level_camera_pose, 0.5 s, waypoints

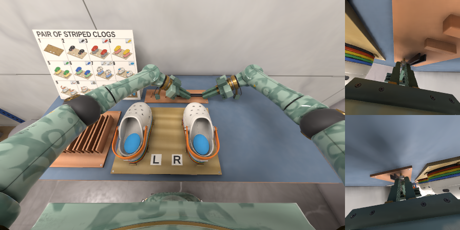R 171 434 431, -82 57 0, -1 0 -100, 13. L 79 434 429, 82 58 -1, 1 0 100, 13. Base. Head 0 55. Camera 458, 0 82 57, 100 0 0
R543608358418557500499500400013 L520609357582558499501500600013 B500500500 E500500

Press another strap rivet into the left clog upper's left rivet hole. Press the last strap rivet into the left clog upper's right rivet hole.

R542599358418558500500501400009 L518600356581559499504496600010
